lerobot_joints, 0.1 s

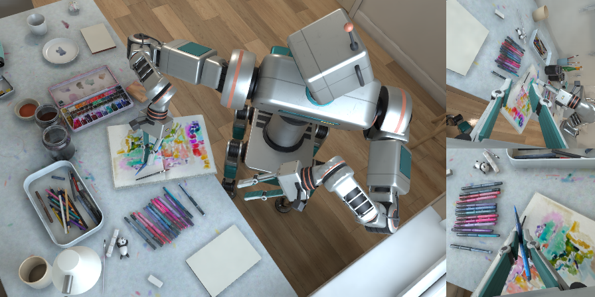R joints -27 70 83 142 -133 114 17, 460 -505 102, 44 -6 -90, -37 -92 -11, 10. L joints 107 2 -46 103 -136 101 41, 559 -167 256, 10 -77 -62, -35 -62 70, 37. Torso joints 98. Camera 1059 -284 1318, -50 2 -86, -19 97 13
{"right_j1.pos": -27.3, "right_j2.pos": 70.4, "right_j3.pos": 83.4, "right_j4.pos": 141.8, "right_j5.pos": -132.5, "right_j6.pos": 114.0, "right_j7.pos": 17.2, "right_grip.pos": 7, "left_j1.pos": 106.5, "left_j2.pos": 1.9, "left_j3.pos": -46.1, "left_j4.pos": 103.4, "left_j5.pos": -136.4, "left_j6.pos": 101.2, "left_j7.pos": 40.6, "left_grip.pos": 26, "t1.pos": 97.8}

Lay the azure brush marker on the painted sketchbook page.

{"right_j1.pos": -32.3, "right_j2.pos": 60.0, "right_j3.pos": 87.1, "right_j4.pos": 142.2, "right_j5.pos": -135.7, "right_j6.pos": 115.3, "right_j7.pos": 3.0, "right_grip.pos": 0, "left_j1.pos": 106.7, "left_j2.pos": 1.8, "left_j3.pos": -46.1, "left_j4.pos": 103.4, "left_j5.pos": -136.4, "left_j6.pos": 101.3, "left_j7.pos": 40.7, "left_grip.pos": 26, "t1.pos": 97.7}
